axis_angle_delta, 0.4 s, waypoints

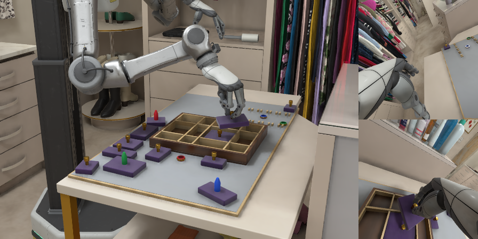R 516 -486 124, 8 4 -100, 71 -71 3, 10, tips 17 41 135, 26 64 134, 6 70 135, -11 43 71. L 475 105 242, 0 0 -100, -100 0 0, 104, tips 9 10 133, 25 -112 135, 6 -113 135, -11 -113 131. Base. Camera 367 -1716 563, 0 94 -35, 100 0 0

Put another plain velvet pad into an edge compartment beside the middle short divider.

right position: 0.0 9.5 -1.6; rotation: 0.12 -0.01 -0.99 23.9; gripper: 0.0; thumb: 0.2 1.1 -0.4; index: -0.2 -0.8 -0.3; middle: 0.0 0.0 0.0; ring: 0.0 0.0 0.0
left position: 0.0 0.1 0.0; rotation: -0.88 -0.47 -0.07 0.1
base: 0.0 0.0 0.0
